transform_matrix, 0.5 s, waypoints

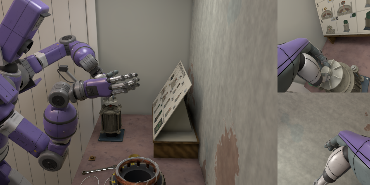R 545 -237 490, 83 53 17, 52 -85 10, 96, tips 15 -12 123, 21 106 124, 4 106 125, -13 107 122. L 476 226 236, 0 0 -100, -76 -65 -1, 13, tips 15 -33 124, 25 -61 126, 6 -62 124, -10 -43 55. Base. Camera 525 -1099 747, 7 93 -35, 100 -8 0
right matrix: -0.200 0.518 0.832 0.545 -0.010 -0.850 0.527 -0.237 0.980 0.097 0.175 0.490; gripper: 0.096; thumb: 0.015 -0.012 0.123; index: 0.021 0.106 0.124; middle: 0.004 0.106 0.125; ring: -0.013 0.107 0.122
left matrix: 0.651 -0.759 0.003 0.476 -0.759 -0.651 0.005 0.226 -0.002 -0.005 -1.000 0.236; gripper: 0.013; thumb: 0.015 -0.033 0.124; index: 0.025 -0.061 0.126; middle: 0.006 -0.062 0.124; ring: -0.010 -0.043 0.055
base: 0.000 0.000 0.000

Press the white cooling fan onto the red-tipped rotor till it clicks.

right matrix: -0.198 0.516 0.834 0.545 -0.009 -0.851 0.524 -0.237 0.980 0.096 0.174 0.489
left matrix: 0.671 -0.741 0.007 0.476 -0.741 -0.671 0.013 0.226 -0.005 -0.014 -1.000 0.228; gripper: 0.000; thumb: 0.021 -0.059 0.113; index: 0.021 -0.044 0.120; middle: 0.006 -0.052 0.119; ring: -0.010 -0.043 0.056
